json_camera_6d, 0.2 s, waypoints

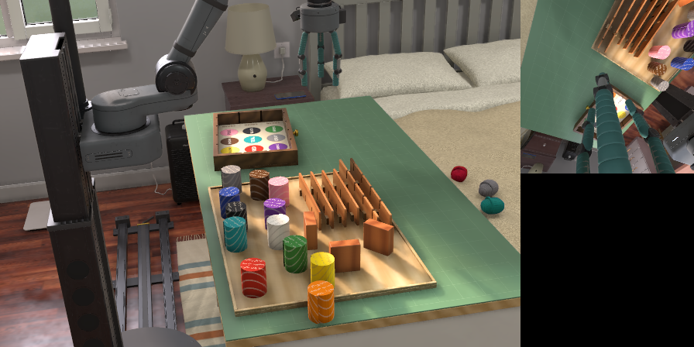R 163 -257 1859, 5 90 44, -11 44 -89, 80. Base. Camera 861, -5 -90 -44
{"arm": {"position": [0.163, -0.257, 1.859], "rotation": [0.992, 0.004, -0.125, -0.114, 0.440, -0.891], "gripper": 0.080}, "base": [0.000, 0.000, 0.000]}

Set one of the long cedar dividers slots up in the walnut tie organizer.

{"arm": {"position": [0.173, -0.244, 1.832], "rotation": [0.962, 0.073, -0.263, -0.268, 0.434, -0.860], "gripper": 0.040}, "base": [0.000, 0.000, 0.000]}
